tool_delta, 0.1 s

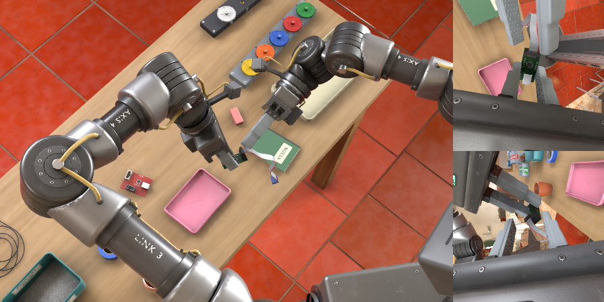R 72 1115 521, -63 31 -71, -1 91 41, 42. L 33 1130 492, 46 87 -20, 27 -35 -90, 24. Camera 1314, 2 91 41, 100 -2 0

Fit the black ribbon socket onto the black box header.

R498504502513500524500 L500500500500500500476
